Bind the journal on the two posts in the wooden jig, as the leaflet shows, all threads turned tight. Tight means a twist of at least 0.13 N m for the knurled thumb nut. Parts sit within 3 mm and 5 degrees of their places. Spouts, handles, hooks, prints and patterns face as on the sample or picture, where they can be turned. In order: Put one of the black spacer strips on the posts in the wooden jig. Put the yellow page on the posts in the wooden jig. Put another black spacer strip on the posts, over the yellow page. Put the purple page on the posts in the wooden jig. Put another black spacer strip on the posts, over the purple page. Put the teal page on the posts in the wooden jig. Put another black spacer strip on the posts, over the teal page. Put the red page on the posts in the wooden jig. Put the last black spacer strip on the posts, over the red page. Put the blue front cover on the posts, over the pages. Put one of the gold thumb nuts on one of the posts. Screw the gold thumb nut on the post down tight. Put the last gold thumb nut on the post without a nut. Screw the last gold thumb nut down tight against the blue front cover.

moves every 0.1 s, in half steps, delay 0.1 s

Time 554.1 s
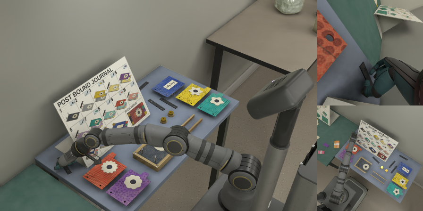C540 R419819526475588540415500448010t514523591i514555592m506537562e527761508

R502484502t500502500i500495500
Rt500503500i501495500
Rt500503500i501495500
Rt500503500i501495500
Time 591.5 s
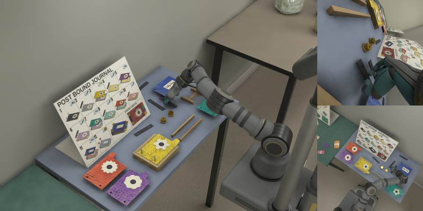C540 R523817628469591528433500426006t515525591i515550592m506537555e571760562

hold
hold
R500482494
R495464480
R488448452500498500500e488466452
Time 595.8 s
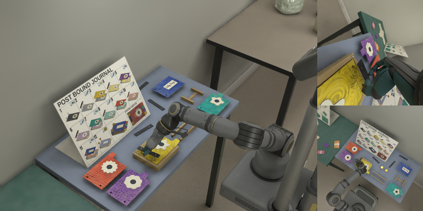C540 R501806536467591525440500420006t514525591i516550592m506538553e585741495

hold
R500506500
R500514500
R500524500
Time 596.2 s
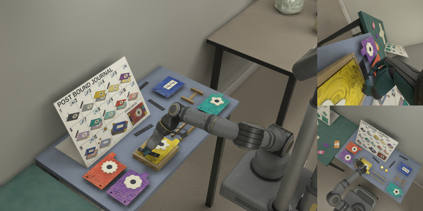C540 R501806536467591525440500420006t514525591i516550592m506538553e584741495

R500526502t501507497i500494497
R500526502t501505499i500497500
R500528500
hold
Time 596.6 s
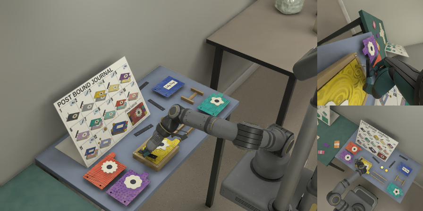C540 R500808536466591525439499421000t514529589i517544586m506538553e584742495

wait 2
R502518500
R502510500
R502502500e502504494
R502494500t501504499i500498502
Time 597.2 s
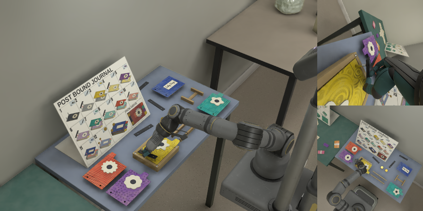C540 R500808536467591525439499421000t514529589i517544587m506538553e584742495

R502490500t500501499i500499500
R500486500t500499499i500501498
R500488500t500497499i500502498
R500492502t500493501i499508501m500500502
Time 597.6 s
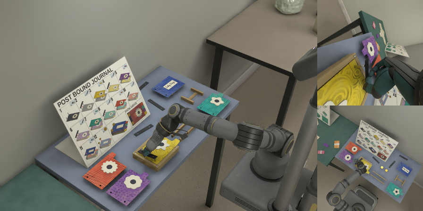C540 R501807535467591525439500420000t514530589i517543587m506538553e584742495

Rt500490503i498514504m500499506
Ri498513504m500499504
Rt499495501m500500505
Ri499504502m500500505
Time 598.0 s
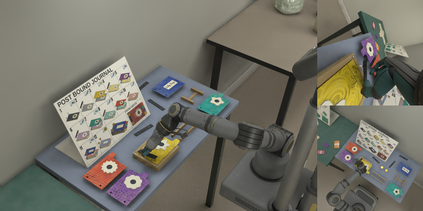C540 R501806535467591525440500420012t514521591i515555590m506537557e584741495

Rt500499499
R500500502500500498500
R498500502496504488500i500501500
R498504502489508478500
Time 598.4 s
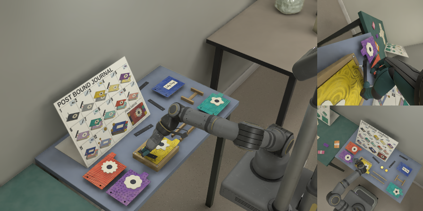C540 R501806535467591525440500420016t514519590i514559592m506537562e584741495

R496506504487510470500
R496506504485512466500
R494506502485512466500
R496506502485512468500
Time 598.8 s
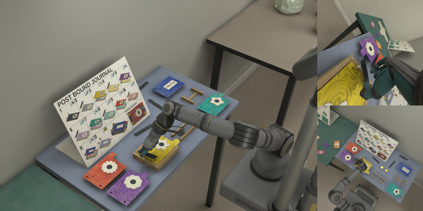C540 R500807535483596520436505424017t514519590i514560592m506537562e580743498

R498508502489508478500
R502508502494504488500
hold
R502504500
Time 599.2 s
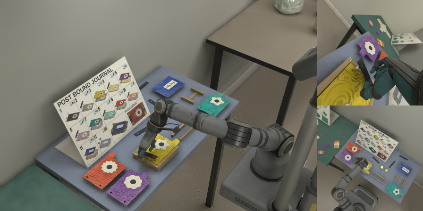C540 R500809535499599514433509427017t514519590i514560592m506537562e576745502

hold
Rt500505500i500495500
hold
R502500502i500495500
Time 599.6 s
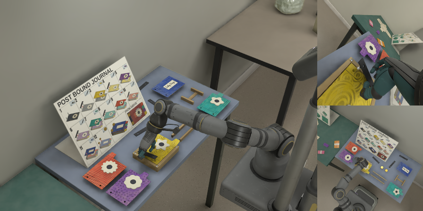C540 R500809535499599514433509427016t514520590i514559592m506537562e576746502

Ri501495500e498506494
Ri501495500
Rt501502500i501495500
Rt501503500i500501500
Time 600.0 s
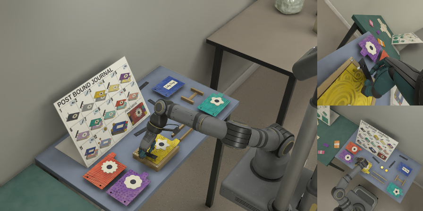C540 R501809535499599514433510427008t514524590i515553592m506537562e576746501

Rt500499500i500499499
Rt500501499i500496498
Rt500503498i501493497m500500497
Rt500505498
Rt500506498i501494498
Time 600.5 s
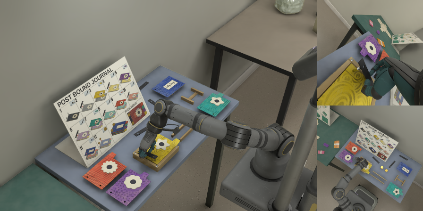C540 R501809535499599514433509427007t514525590i515551591m506537560e576746501

Rm500500497
hold
Rm500500497
hold
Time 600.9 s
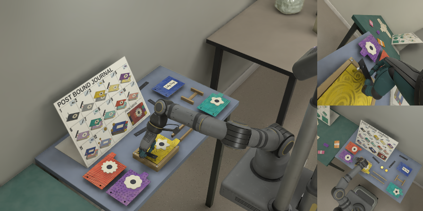C540 R501809535499599514433509427006t514525590i515551592m506537557e576746501

Rm500500498
hold
Rm500500498
hold
R500498502500498502500
R502496502500498504500m500501499
R502494502502496508500
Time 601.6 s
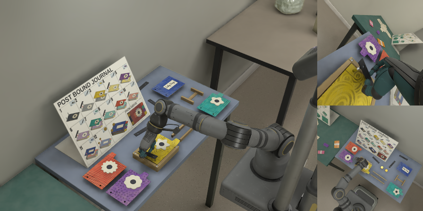C540 R501809535499599514433509426006t514525590i515551592m506537554e576746501

R502492504502494510500
R504490504504492514500
R504490502507490518500
R504490500511490520500
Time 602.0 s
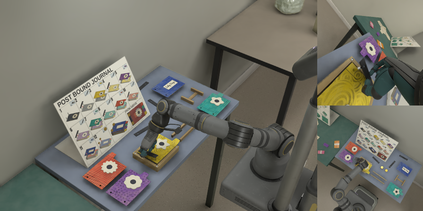C540 R501808535493599515435507425007t514525590i515551592m506538553e577745500

R504490502511490520500
R504492502509492520500
R504494502507492518500
R502494502504496512500
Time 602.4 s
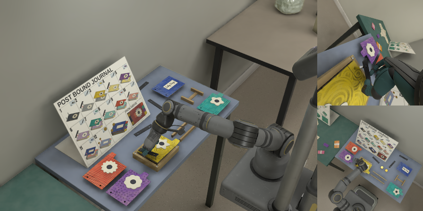C540 R501807535480596520439504421007t515525591i515551592m506538553e581742498

hold
hold
hold
hold
R500500502498500496500
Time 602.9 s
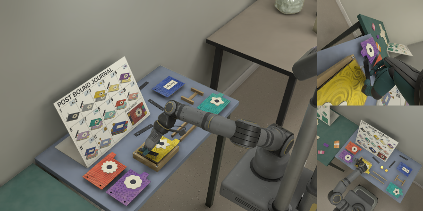C540 R501806535475594521440502420007t515525591i515551592m506538553e582741497

R500502502496502492500
R500504502494506486500
R498506502491508482500
R498506502491510478500e478518511
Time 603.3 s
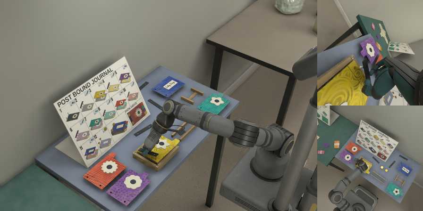C540 R501807535479596520439503421007t514525591i515551592m506538553e581742498

R498508502491510478500
R498508502491510482500
R498508502494508486500
R500506502496506488500
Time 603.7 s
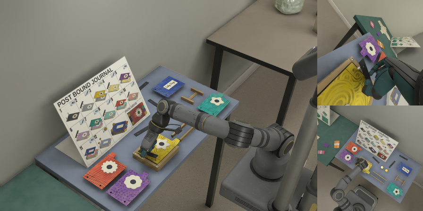C540 R501808535494599515434507425007t514525591i515551592m506538553e578745500

R500504500496506492500
hold
R500502502498502498500
hold
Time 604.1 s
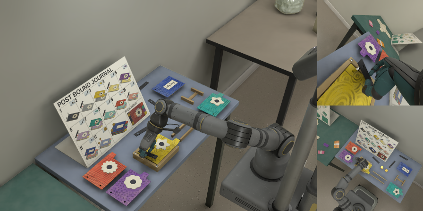C540 R501809535498599513432509427007t514525590i515551592m506538553e576745501

hold
hold
R500502500500504500500
R498500498500508500500
R496500498500514500500
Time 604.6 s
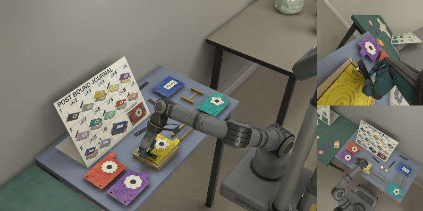C540 R501809535499599513432509428007t514525590i515551592m506538553e576746501

R494500498500516500500
R496500498500516502500
R498498498500512502500
R500498500500508500500
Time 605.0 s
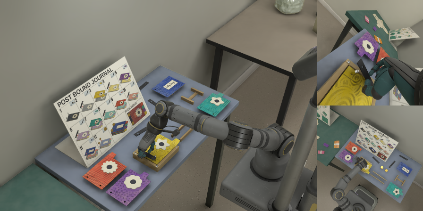C540 R500809534500599513425509434007t514525591i515551592m506538553e577746500

R500498502
hold
hold
R502500502504500508500e510502486
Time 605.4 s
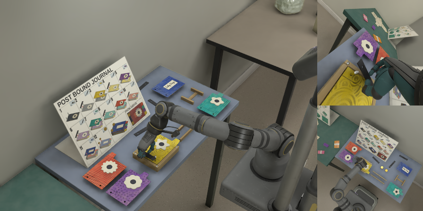C540 R500809534501599513424509436007t514525591i515551592m506538553e577746499

R502504500511502518500
R504506498515502526500
R504506498519502529500
R504502500519502531500
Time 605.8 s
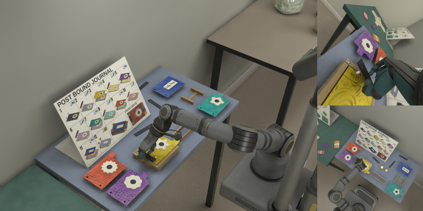C540 R500810534493598518423506437007t514525591i515551592m506538553e580745496

R504500500519502529500
R504496502515502522500
R504492502510500514500e517502481
R502490502504500508500
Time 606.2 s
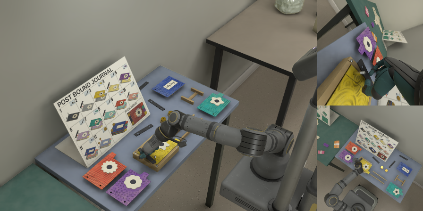C540 R500810534475592529421499438007t514525591i515551592m506538553e587743490

R500492502
R500494502
R500496502
hold
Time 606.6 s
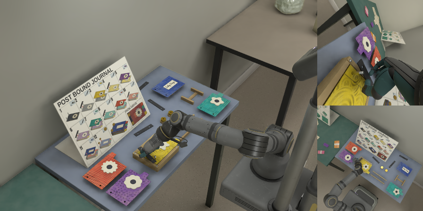C540 R500808534473591531421497438007t514525591i515551592m506538553e588744489

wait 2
R500494502496498496500
R500490504492496490500
R500486504490494488500
R502484506490492488500
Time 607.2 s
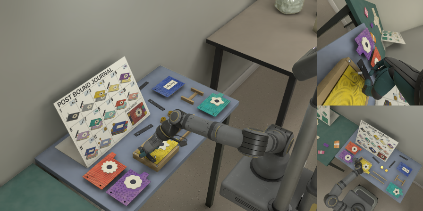C540 R500808534475592528422498437007t514525591i515551592m506538553e587743490

R504486506492484492500
R506492508496476496500
R506496508498470500500
R506500506500470500500
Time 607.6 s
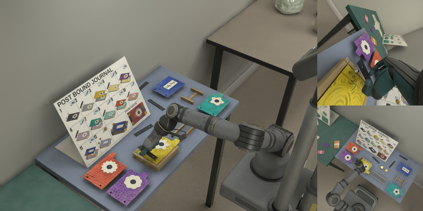C540 R500805535478595522428499431007t514525591i515551592m506538553e585741494

R506498506500478502500
R504500506500486500500
hold
hold
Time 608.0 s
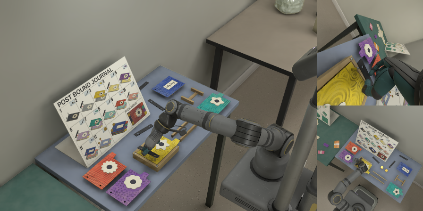C540 R501805535474595519438499421007t514525591i515551592m506538553e583740498

hold
R502500502502500504500
R502502502504500508500
R502506502506500510500
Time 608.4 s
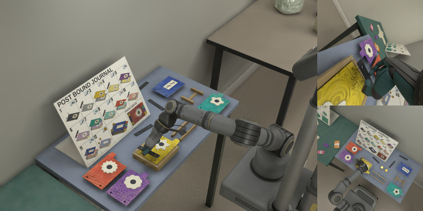C540 R501806535474595518439499421007t514525591i515551592m506538553e582741498

R502506502506500508500e506506486
R500508502506500506500
R500506500504500504500
R500504500502500504500
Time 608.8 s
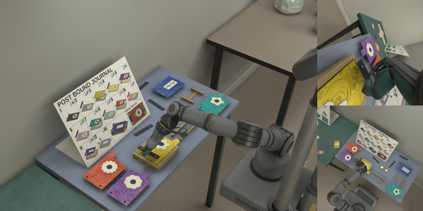C540 R501807535470593522439499421007t514525591i515551592m506538553e584741496

hold
hold
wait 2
R500504502
R500510502
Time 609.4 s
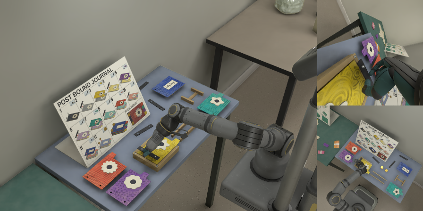C540 R501807535468592523439499421007t514525591i515551592m506538553e584741495

R500516502
R502518502
R502518502
R502516504
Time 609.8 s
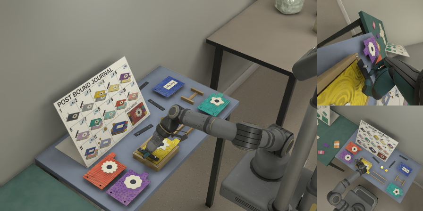C540 R501809535468592523439499421007t514525591i515551592m506538553e583742496

R500510502
hold
R500500502
hold
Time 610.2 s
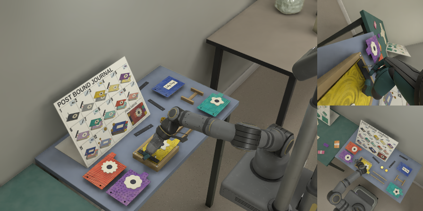C540 R501812535468592523439499421007t514525591i515551592m506538553e583743496

hold
Rt501503499i501497499
Rt500501500i500499500
Rt500499500i500501500
Rt500498500i500502500
Rt500497500i500503500
Rt499496500i499505500m500500501
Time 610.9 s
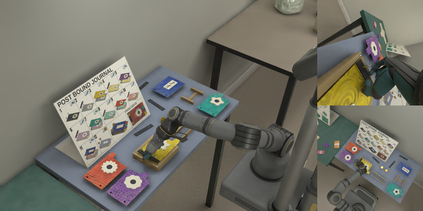C540 R501812535468592523439499421008t514524591i515551592m506538553e583743496

Rt500496500i499506500m500499504
Rt500498500i499505499m500500505
Rm500500505
Rm500500505
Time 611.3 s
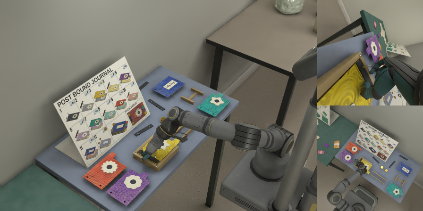C540 R501812535468592523439499421015t514520591i514557592m506537556e583743496

R500494502
R502484502m500499503
R502468502
R500456502
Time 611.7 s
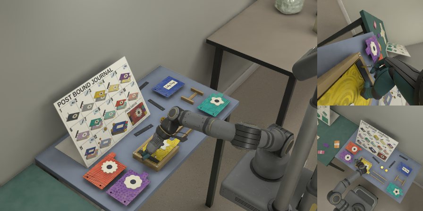C540 R501812535468592523439499421015t514520591i514559591m506537561e583742496

R500450502
R500454502e512490498
R502466502
R500480502
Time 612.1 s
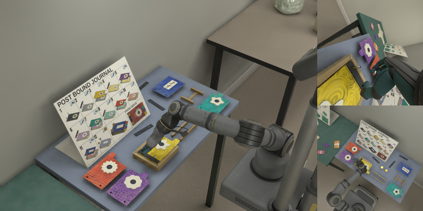C540 R501804535468592523439499420015t514520591i514559591m506536562e585739496

hold
hold
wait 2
Rt500497504i499507503m499501504
Rt500483511i499523507m498511521
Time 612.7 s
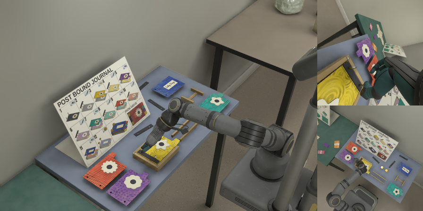C540 R501801535468592523439499421015t514520591i514559591m506536562e586739496

Rt500466509i502540502m498539534
Rt499457497i504540495m498566525
Rt499464488m500564507
Ri503515494
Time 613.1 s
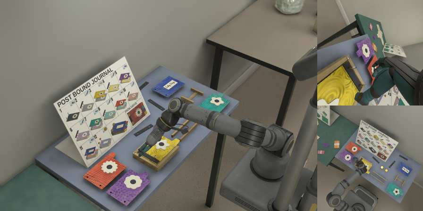C540 R501801535468592523439499421081t514489602i515596596m503570597e586739496

hold
Ri501503499
R500498500t500502502i500497502m500498502
R496496490494508494500t500504504i500494505m500496504
